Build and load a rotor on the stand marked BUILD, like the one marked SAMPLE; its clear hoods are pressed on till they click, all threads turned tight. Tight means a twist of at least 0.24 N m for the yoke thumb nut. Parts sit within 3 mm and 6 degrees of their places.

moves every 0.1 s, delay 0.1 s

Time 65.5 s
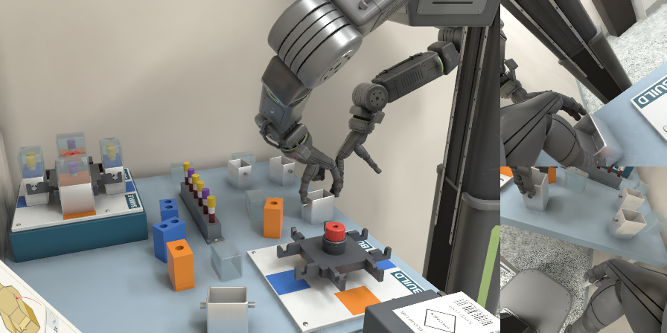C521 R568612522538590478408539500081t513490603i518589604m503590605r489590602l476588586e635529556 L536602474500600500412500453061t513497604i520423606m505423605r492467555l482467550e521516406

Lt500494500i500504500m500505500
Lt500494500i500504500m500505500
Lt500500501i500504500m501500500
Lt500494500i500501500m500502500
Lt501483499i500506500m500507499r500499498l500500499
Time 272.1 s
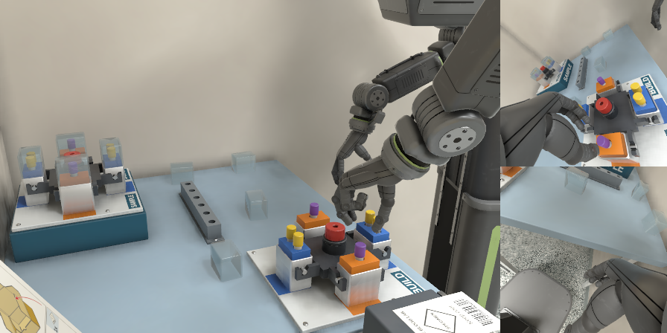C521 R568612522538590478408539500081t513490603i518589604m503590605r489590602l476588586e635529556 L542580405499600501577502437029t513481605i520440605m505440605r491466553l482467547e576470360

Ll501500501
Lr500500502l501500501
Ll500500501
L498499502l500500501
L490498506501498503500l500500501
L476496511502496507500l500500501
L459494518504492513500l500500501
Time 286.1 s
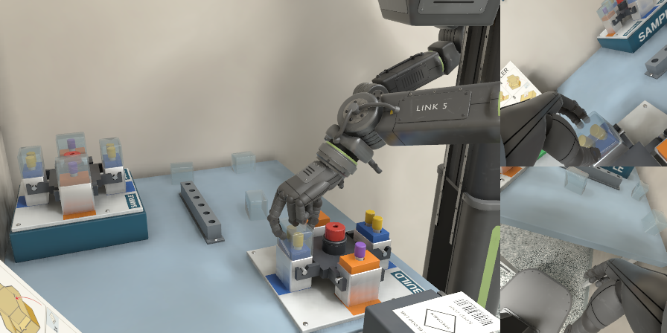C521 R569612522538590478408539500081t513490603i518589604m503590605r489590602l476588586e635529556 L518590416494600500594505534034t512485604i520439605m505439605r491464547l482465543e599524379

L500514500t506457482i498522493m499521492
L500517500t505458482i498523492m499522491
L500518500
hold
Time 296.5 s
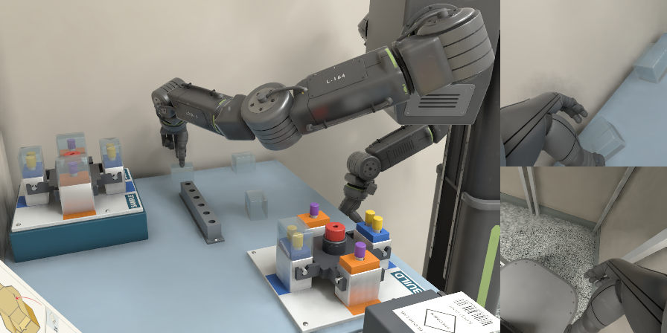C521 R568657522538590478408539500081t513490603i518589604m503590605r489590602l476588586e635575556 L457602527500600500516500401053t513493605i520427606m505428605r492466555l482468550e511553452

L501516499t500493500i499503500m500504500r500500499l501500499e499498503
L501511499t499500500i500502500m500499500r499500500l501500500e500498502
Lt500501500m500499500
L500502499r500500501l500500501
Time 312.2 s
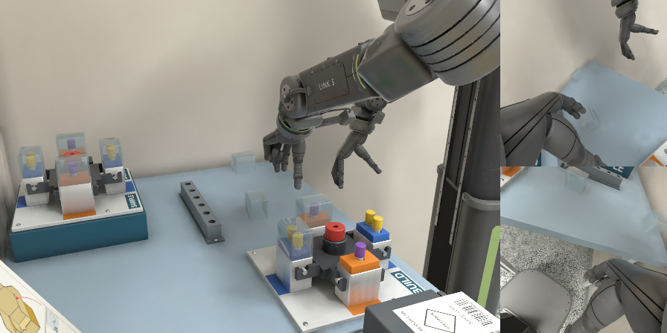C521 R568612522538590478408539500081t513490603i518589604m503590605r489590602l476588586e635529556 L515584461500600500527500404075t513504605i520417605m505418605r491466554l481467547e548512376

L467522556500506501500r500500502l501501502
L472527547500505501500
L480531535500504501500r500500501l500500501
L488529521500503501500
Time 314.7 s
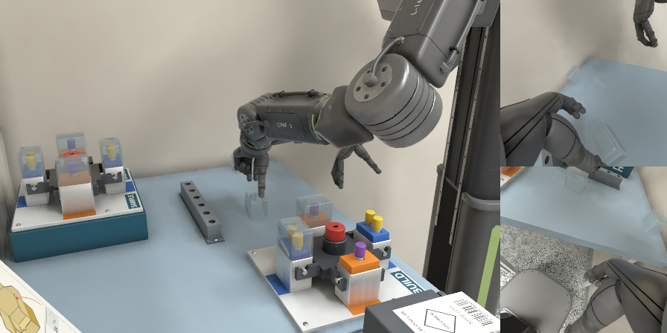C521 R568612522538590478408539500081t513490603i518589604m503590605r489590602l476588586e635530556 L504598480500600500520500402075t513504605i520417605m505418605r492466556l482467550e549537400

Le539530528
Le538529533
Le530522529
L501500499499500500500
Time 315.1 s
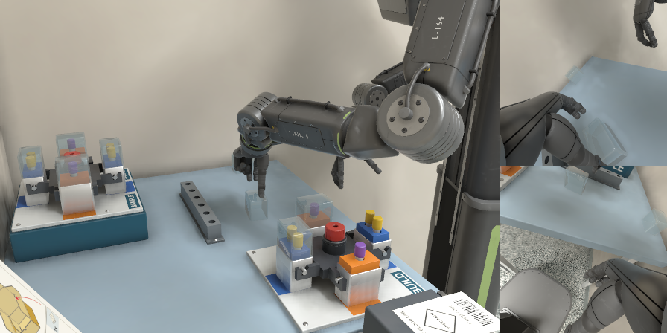C521 R568612522538590478408539500081t513490603i518589604m503590605r489590602l476588586e635529556 L504598480500600500520500402075t513504605i520417605m505418605r492466556l482467550e562546409

hold
hold
hold
hold
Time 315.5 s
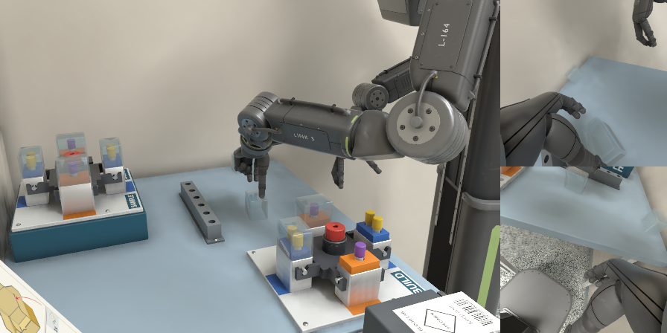C521 R568612522538590478408539500081t513490603i518589604m503590605r489590602l476588586e635529556 L504598480500600500520500402075t513504605i520417605m505418605r492466556l482467550e563547411

L499506502t500499500
L499512503501500500500t500495501i500502500m500503500r500500499l500500499
L499517503t500499500m500502500r500501500l501500500
L499518501t500499500i500501500r500501500
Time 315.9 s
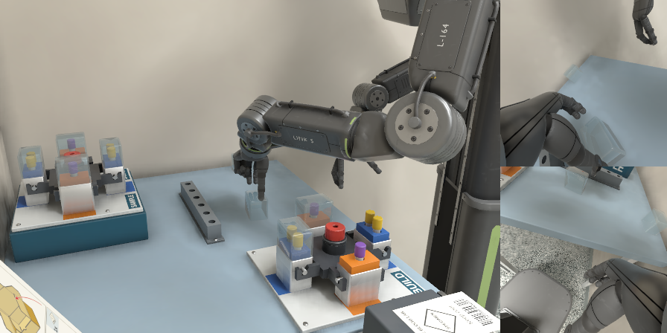C521 R568612522538590478408539500081t513490603i518589604m503590605r489590602l476588586e635529556 L503601481500600500520500402070t513502605i520419606m505419605r492466555l482467550e563548412

L500515500t500494500i500503500m500503500r500500499l500500499
L500511500t500502500i500499500m500501500r500499500l500501500
Lt500497500i500503500m500502500r500499499l500500499
Lt500503499i500499500m500498500r500500501l500500501
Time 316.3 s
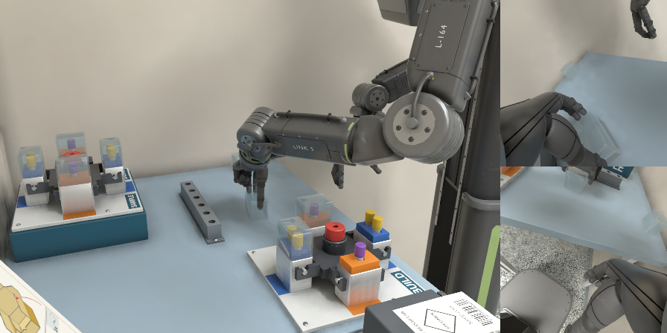C521 R568612522538590478408539500081t513490603i518589604m503590605r489590602l476588586e635529556 L503606481500600501520501402068t513501606i520420606m505421605r492466555l482467549e563548413

hold
hold
Lt500499500i500502500m500503500
Lt500496500i500504500m500505500
Li500504500m500505500
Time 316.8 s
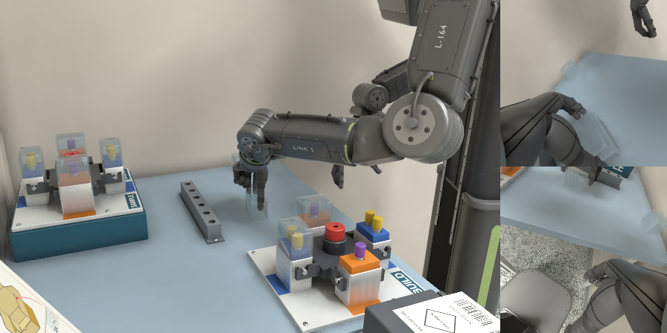C521 R568612522538590478408539500081t513490603i518589604m503590605r489590602l476588586e635529556 L503606481500600500520501402068t513501605i520421606m505421605r492466556l482467550e563548413

Lt500496500i500504500m500505500
Lt500496500i500504500m500505500
Lt500496500i500504500m500505500
Lt500496500i500504500m500505500
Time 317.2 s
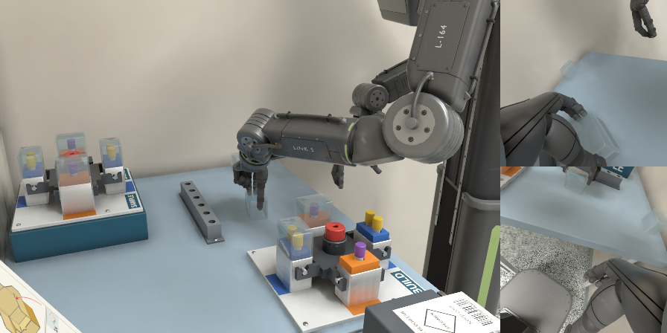C521 R568612522538590478408539500081t513490603i518589604m503590605r489590602l476588586e635529556 L503606481500600500520500402057t513496605i520427606m505428605r492466556l482467550e563548413

Lt499501500i500504500m500500499
Li500504500m500499500
Lt500491500i500502500m500504500r500500499l500500499
Lt501481499i499505500m500509499r500500497l501500498
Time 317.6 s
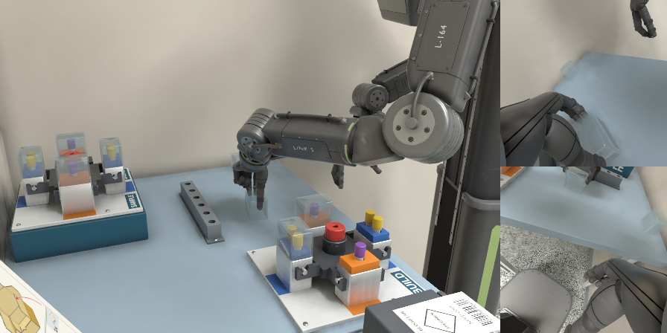C521 R568612522538590478408539500081t513490603i518589604m503590605r489590602l476588586e635529556 L503606481500600500520500402057t512498605i520429606m505428605r492466556l482467550e563548413

Lt502474497i499509499m500512498
L501498500i499511499l501500498
L502486499i499512499m500513498r500500498l501500498
L504472497500499500500r500500498
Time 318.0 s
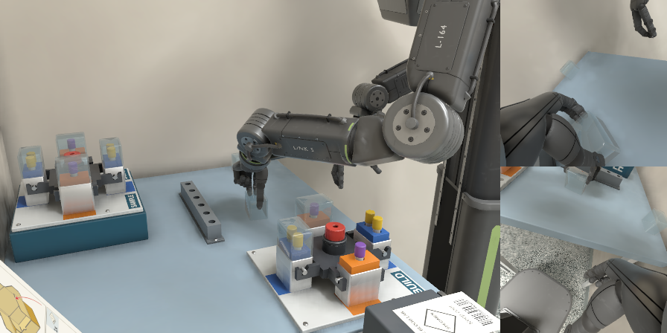C521 R568612522538590478408539500081t513490603i518589604m503590605r489590602l476588586e635529556 L503606481500600500520500402053t513494605i520429605m506429605r492466553l483467548e563548413

L509457490500498500500m499513497r500500498l500500498
L517450482500497500500e516493475
L526450474500496500500t501476497r500500498l500500498
L534455466500496500500
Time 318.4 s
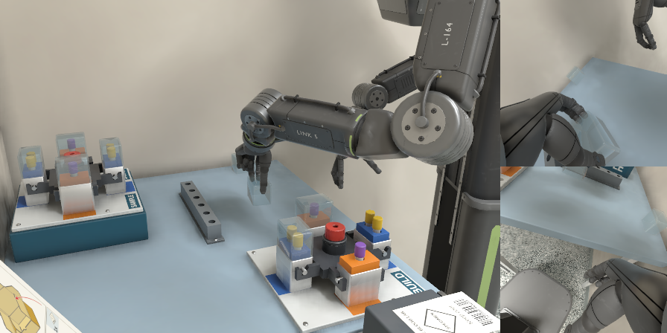C521 R568612522538590478408539500081t513490603i518589604m503590605r489590602l476588586e635529556 L508590476499600500523501403053t513494605i519429605m505429605r492467551l482467545e568546405

L539462460500496500500
L543469457500497499500r500499498l500499499
L545475455500497499500
L546480453500497499500
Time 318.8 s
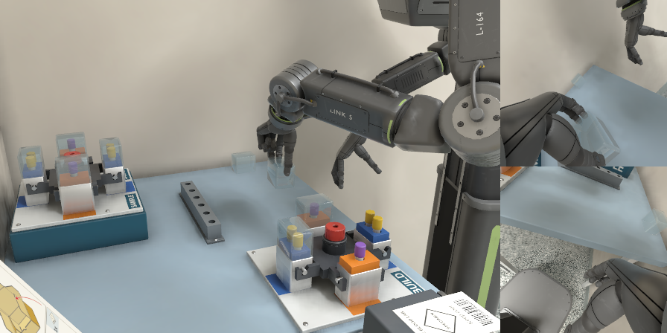C521 R568612522538590478408539500081t513490603i518589604m503590605r489590602l476588586e635529556 L519580464499600501527501404053t513494605i519429605m505429605r492466549l482467544e580537390

L547484452500497499500e545446450
L548487452499497499500
L548490452499497499500r500499499l500499499
L547492453499497500500e531416460
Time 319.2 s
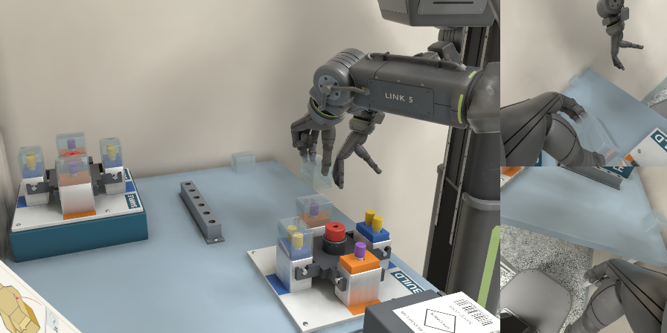C521 R568612522538590478408539500081t513490603i518589604m503590605r489590602l476588586e635530556 L535574448499600501531501405053t513494605i519429605m505429605r492466548l482466544e595517373

L544498457500498500500e528424473
L539505461500498500500e545453497
L531514469499498499500e554488517
L521522478e544508522
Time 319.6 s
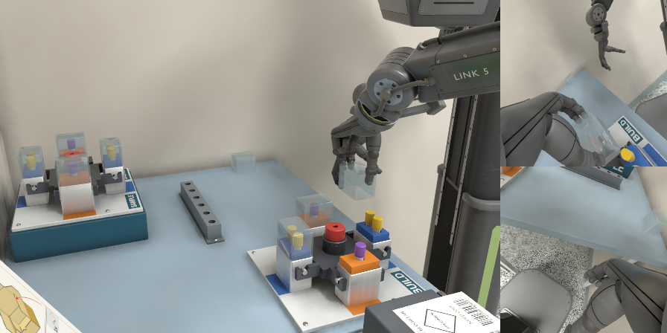C521 R568612522538590478408539500081t513490603i518589604m503590605r489590602l476588586e635529556 L549574434499600501533501406053t513494605i519429605m505429605r492465547l482465543e608499369

L512525488499498500500
L505525495
L501521498
L499516500
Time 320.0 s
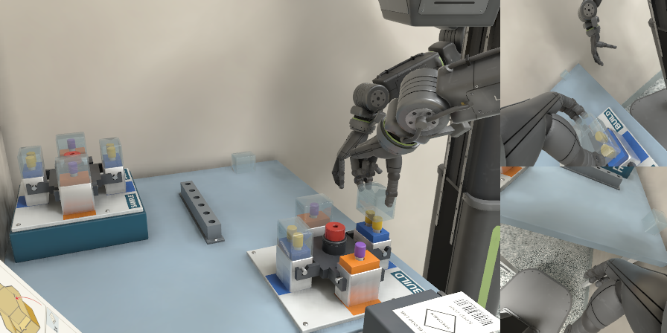C521 R569612522538590478408539500081t513490603i518589604m503590605r489590602l476588586e635529556 L553582430499600501535501406053t513494605i519429605m505429605r492465547l482465543e614504374

L500510501
L500505501
hold
hold
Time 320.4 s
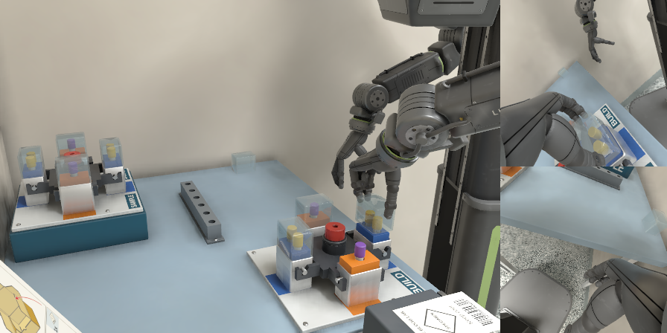C521 R569612522538590478408539500081t513490603i518589604m503590605r489590602l476588586e635529556 L553585429499600500535501406053t513494605i519429605m505429605r492465547l482465543e614505374

hold
Lt500476497i500512499r499499499
hold
L498499501
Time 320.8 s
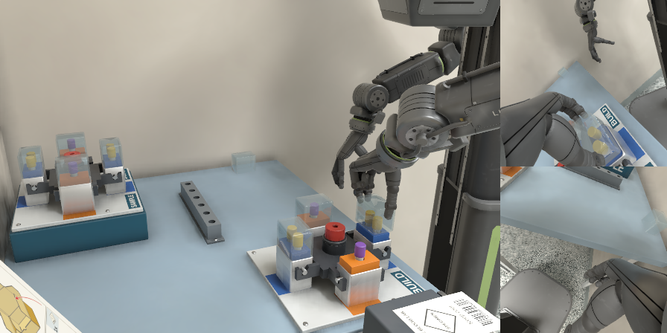C521 R569612522538590478408539500081t513490603i518589604m503590605r489590602l476588586e635529556 L553585429499600500535501407053t513494605i520429605m505429605r491464547l482465543e614505374

hold
hold
L499500501
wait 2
L500500500500500499500
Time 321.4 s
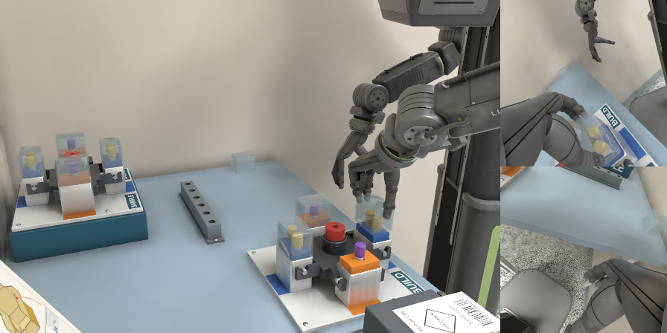C521 R569612522538590478408539500081t513490603i518589604m503590605r489590602l476588586e635529556 L553585430499600500535501407053t513494605i520429605m505429605r491464547l482465543e613505374

L500501500
hold
L499502500
L500504500
L500506500
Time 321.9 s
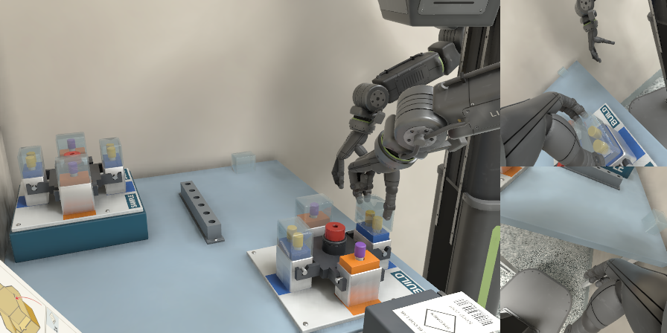C521 R569612522538590478408539500081t513490603i518589604m503590605r489590602l476588586e635529556 L553586429500600500535500407053t513494605i520429605m505429605r491464547l482465543e613506374

L500507501
L500507501
L500507501
L500506500
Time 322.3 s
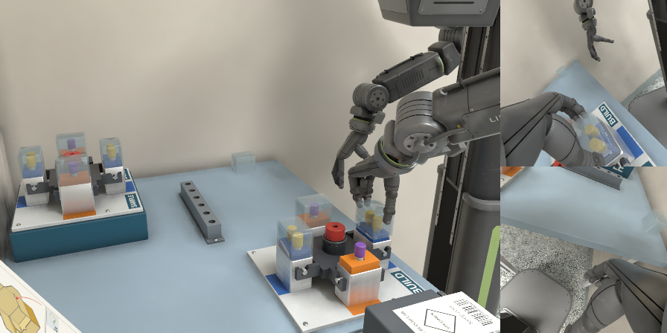C521 R569612522538590478408539500081t513490603i518589604m503590605r489590602l476588586e635529556 L553588429500600500535500406053t513494605i520429605m505429605r491464547l482465543e613507374

hold
L499502501
hold
hold
hold
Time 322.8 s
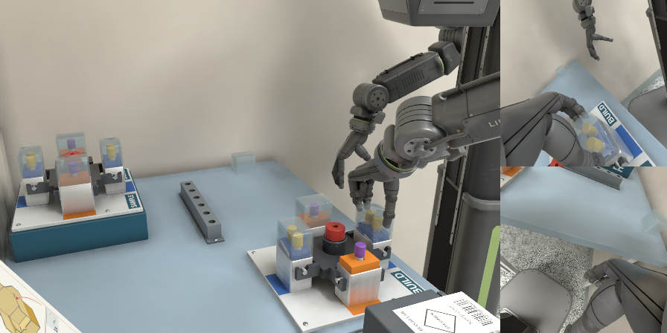C521 R569612522538590478408539500081t513490603i518589604m503590605r489590602l476588586e635529556 L553589429500600500535500406053t513495605i520429605m505429605r491464547l482465543e613507374

L500504500t502464492i498517498m500518496r500500501
L500508500t503457487i498521496m500521494
L500511500t504455487i498523496m500523494
L499513500t504456486r500499500
L499515500i499522496
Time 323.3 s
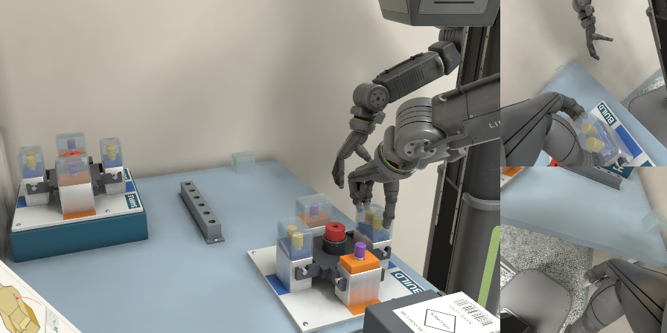C521 R569612522538590478408539500081t513490603i518589604m503590605r489590602l476588586e635529556 L553590429500600500536501407052t512494604i519430605m505430604r491464548l482465543e612508375

L500516500
hold
L500515499
L500515499501501499500
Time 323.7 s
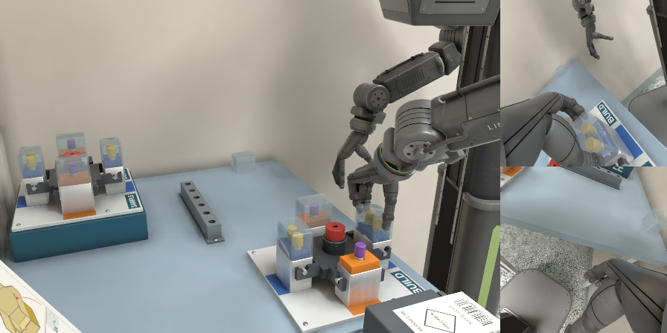C521 R569612522538590478408539500081t513490603i518589604m503590605r489590602l476588586e635530556 L553591430499600500536500407051t512496604i520432605m506432604r491463547l482465543e612509375

hold
hold
hold
hold
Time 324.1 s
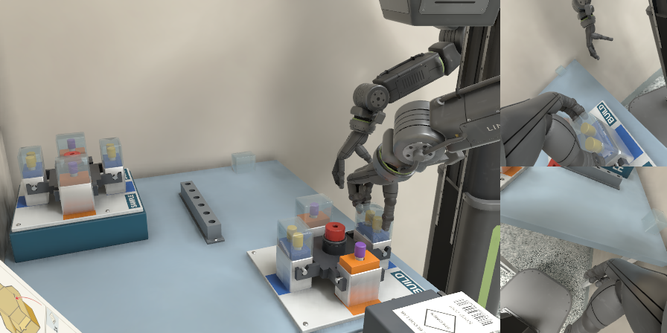C521 R569612522538590478408539500081t513490603i518589604m503590605r489590602l476588586e635530556 L552591430499600501535501406051t513496604i520432605m506432603r491463547l482465543e611509375

L501509499t503459490i499517498m499517497r500500499
L501505499t502462492i499515498m499515497
L500500499t502465494i499514499m499514498
L500497499t502468495i499513499m500513499
L500495499t502469495i499512499
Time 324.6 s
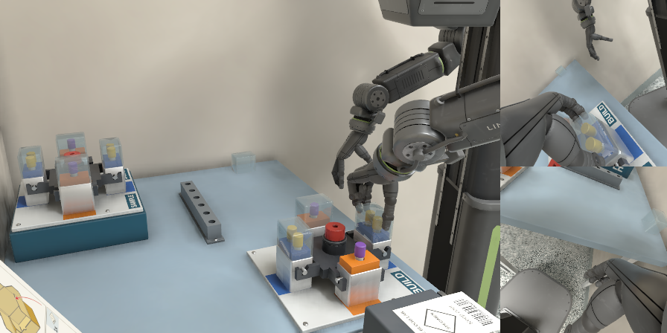C521 R569612522538590478408539500081t513490603i518589604m503590605r489590602l476588586e635530556 L553590430500600501535501406052t513496604i520431605m505431604r491464547l482465543e612508374

L500494500t502471496
L500494500t501473496m499515497
Lt501474497
Lm500514497
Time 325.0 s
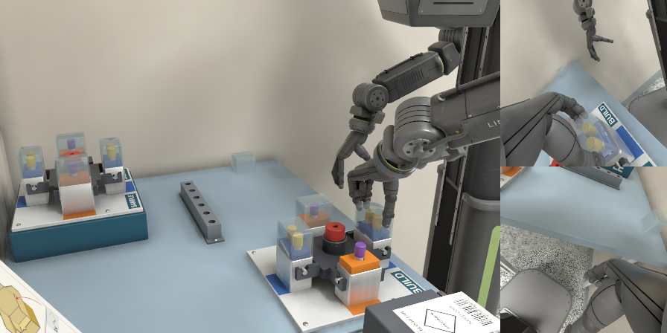C521 R568612522538590478408539500081t513490603i518589604m503590605r489590602l476588586e635529556 L553589429500600501535501406052t513495605i520430605m505430605r491464547l482465543e612506374

Lt501474497m500514497
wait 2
L500502500t500478497i499511499m500512498
L500504500t500480498m500511498
L500505500t500481498i500510499
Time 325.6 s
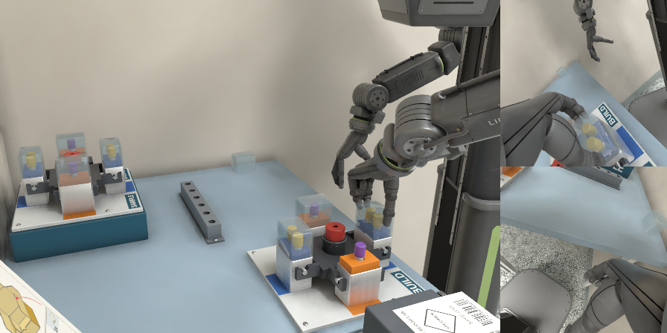C521 R568612522538590478408539500081t513490603i518589604m503590605r489590602l476588586e635529556 L553589429500600502535501406053t513495605i520430605m505430605r491464547l482465543e612507374

L500504500t500482498i500509499m500510498
L500503500t500483498
Lt500483499
Li500508500
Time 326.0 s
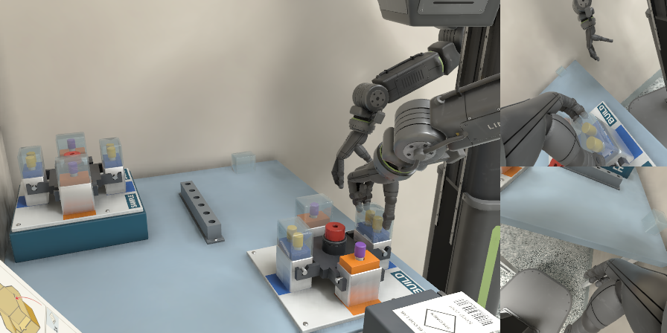C521 R569612522538590478408539500081t513490603i518589604m503590605r489590602l476588586e635529556 L553590429500600502535501406053t513495604i520430605m505430605r491464547l482465543e611507374

Lt499483499m500509499
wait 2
L500500500t500492500i500504500m500505500
Lt500501500i500501500m500501500
L500499500i500499500m500499500
L500497500t500501500i500498500m500499500
L499487501t500502500i500498500m500498500
L498478505t500503500i500497500m500498500
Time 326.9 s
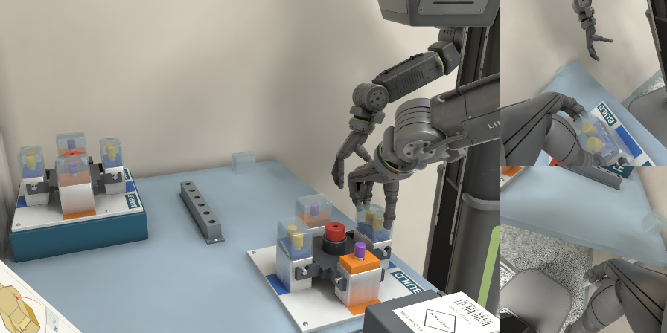C521 R568612522538590478408539500081t513490603i518589604m503590605r489590602l476588586e635529556 L553589429500600501535501406058t513498604i520427605m506427605r491464547l482465543e612506374

L490475520t500507500i500492500m500491500r500501503l500500502e501507504
L482481537501499500500t500504500l500501503
L475490551r500502506l500502505
L471498559502499501500r500500503
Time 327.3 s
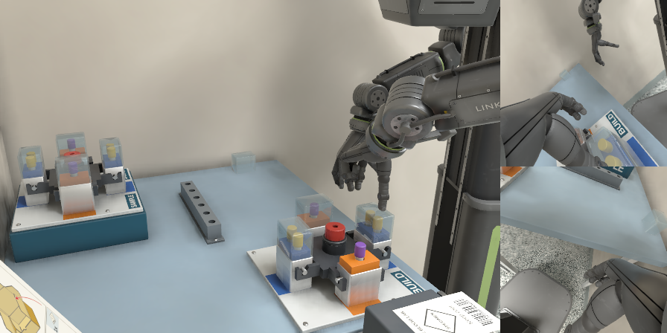C521 R569612522538590478408539500081t513490603i518589604m503590605r489590602l476588586e635529556 L548582438500600502535501406071t513503604i520420605m506419605r492465550l482466546e611513377

L469503562r500499503l500500503e481566543
L469505563502500501500r500500502l501500501e477564550
L469506564502500501500l501500501e474559554
L469505564502500501500l501500501e472551555
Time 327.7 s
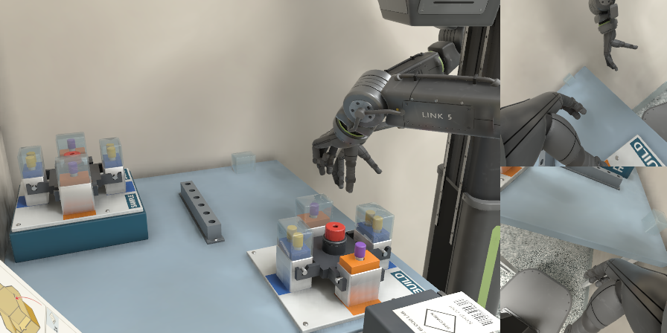C521 R568612522538590478408539500081t513490603i518589604m503590605r489590602l476588586e635529556 L538584459499600503536503407071t513503604i520419605m506419605r492465554l482467549e604534392

L469506563502499501500r500501501l500500501e470544555
L470506562502499501500l500500501e469537556
L470506562e469530555
L470506562502500501500r500500501e468524555
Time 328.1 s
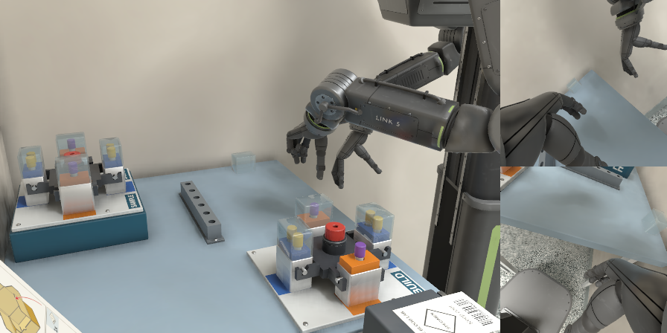C521 R568612522538590478408539500081t513490603i518589604m503590605r489590602l476588586e635529556 L528586479499600505537505407071t513503604i520419605m506419605r492466555l482467550e593548410

L470506562502500501500e466519553
L471506562503500501500e459513542
L471506562e449507532
L471506561502499501500e442501525
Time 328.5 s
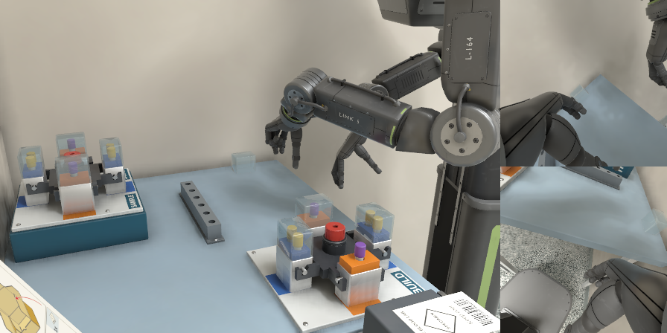C521 R568612522538590478408539500081t513490603i518589604m503590605r489590602l476588586e635529556 L518588500498600507537507407071t513503604i520419605m506419605r492466555l482467550e580553426

L470507560502499501500e440496525
L470507560e448494534
L470507560502499501500
L471507561503499501500e461489548
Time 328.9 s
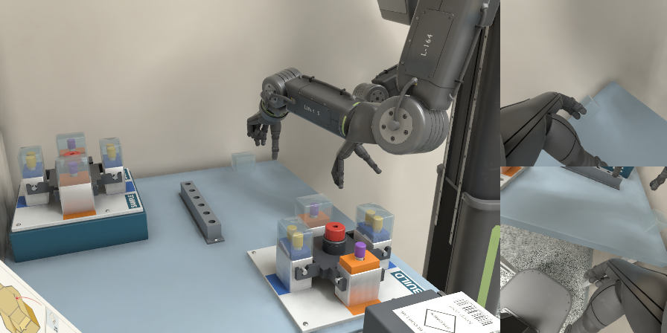C521 R568612522538590478408539500081t513490603i518589604m503590605r489590602l476588586e635529556 L508591521497600508537508408071t513503604i520419605m506419605r492466555l482467550e561552437

L472508560e456482544
L473510557e452476540
L477513546502499501500e458475534
L482515534502499501500e468478528
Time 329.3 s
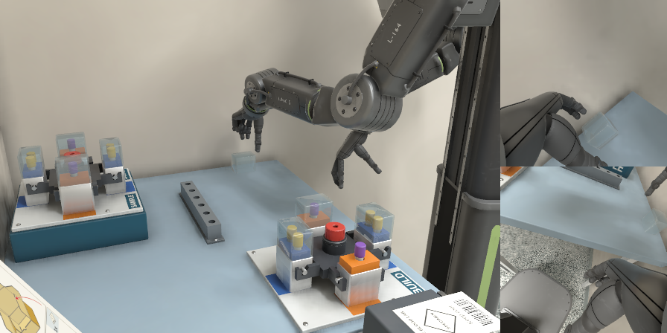C521 R568612522538590478408539500081t513490603i518589604m503590605r489590602l476588586e635529556 L499594540497599509537510408071t513503604i520419605m506419605r492466555l482467550e547545452

L489515520e480484518
L495513509e488490510
hold
L500504499
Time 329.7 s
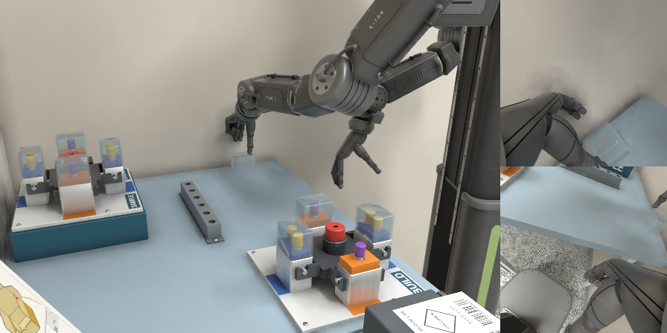C521 R568612522538590478408539500081t513490603i518589604m503590605r489590602l476588586e635529556 L496598546496599511538511408071t513503604i520419605m506419605r492466555l482467550e541540457

hold
hold
hold
hold
hold
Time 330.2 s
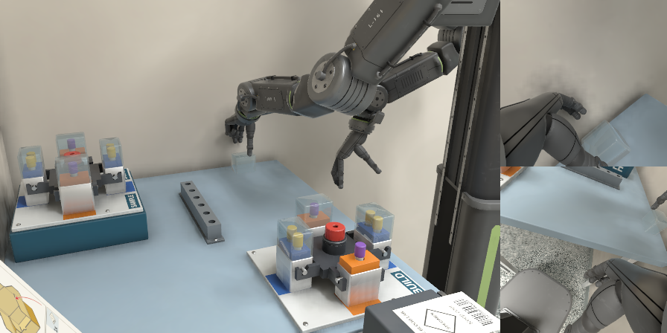C521 R568612522538590478408539500081t513490603i518589604m503590605r489590602l476588586e635529556 L496598546496599511538512408071t513503604i520419605m506419605r492466555l482467550e541540457

L501499499
L502499498
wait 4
L500500499t500495500i500505500m500505500
L500501499e496498498
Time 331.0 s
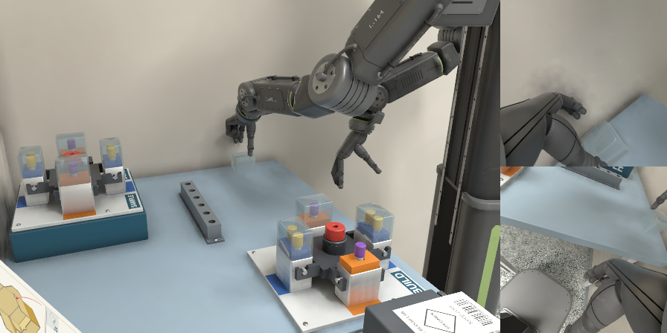C521 R568612522538590478408539500081t513490603i518589604m503590605r489590602l476588586e635529556 L496598545496599511538512408071t513503604i520419605m506419605r492466555l482467550e541541456

Lt499495500m500505500e494497497
L501501499t499495500i500504500m500505500
L500501499t500495500i500505500m500505500e493496497
Li500502500m500502500e493496497
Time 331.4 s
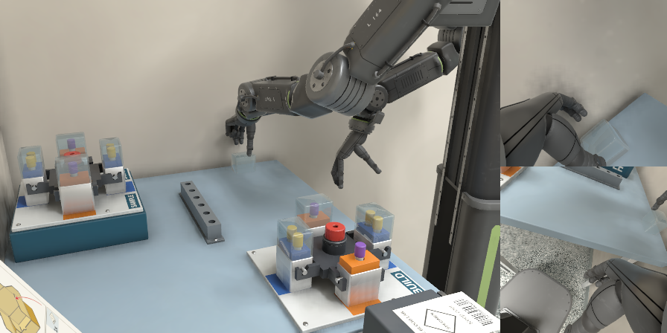C521 R568612522538590478408539500081t513490603i518589604m503590605r489590602l476588586e635529556 L496599545496599511538512408058t512496605i520426605m506426605r492466555l482467550e539540455

L500502499501501501500t500499500i500501500m500502500
L501502499t500497500i500502500m500502500e494496498
Lt500492500i499505500m500505500r500500498l500500499e494496498
L501502498500500500500t500499500i500501500m499500500r500501500l501500500
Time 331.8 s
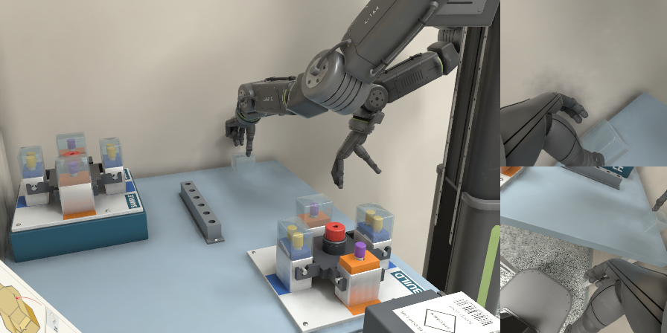C521 R568612522538590478408539500081t513490603i518589604m503590605r489590602l476588586e635529556 L496600546495599512537513408051t513492605i520429605m506429605r492466555l482467550e537538455

L501503499t500502500i500499500m500499500e494496499
L501505499r500500501l500500501e493496500
L500510499e493494503
L501514499e494494505
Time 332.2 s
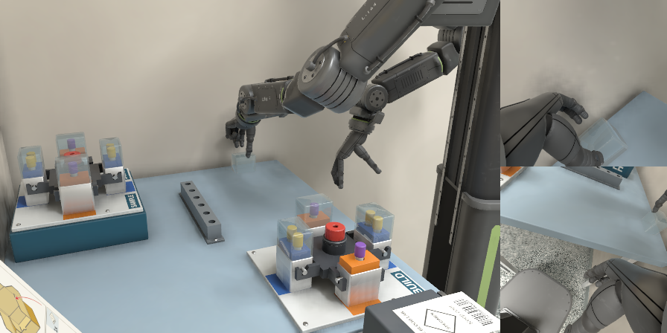C521 R568612522538590478408539500081t513490603i518589604m503590605r489590602l476588586e635529556 L496601545495599511537512408051t513492605i520429605m505429605r492467555l482467550e535537455

L500515499e495494507
L500512499e495495506
L501507499
hold
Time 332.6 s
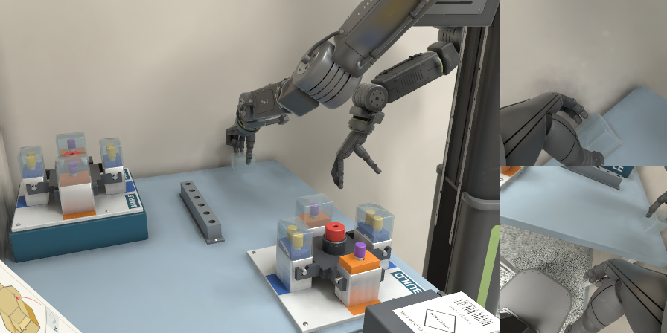C521 R568612522538590478408539500081t513490603i518589604m503590605r489590602l476588586e635530556 L496606545495599511537512408051t513493605i520429605m505429605r492466556l482467550e534535457

hold
hold
Lt500497500i500503500m500503500
Lt500495500i500505500m500505500
Lm500505500
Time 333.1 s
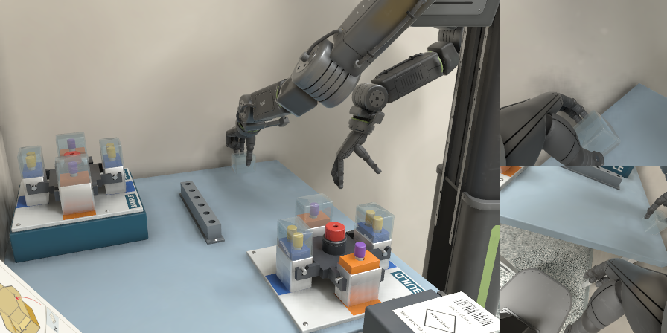C521 R568612522538590478408539500081t513490603i518589604m503590605r489590602l476588586e635530556 L496606545495599512537512408049t513491605i520430605m505430605r492466556l482467550e534535457

Lt500495500i500505500m500505500
Lt500496500i500505500m500505500
Lt500496500i500505500m500505500
Lt500501500i500503500m500501500
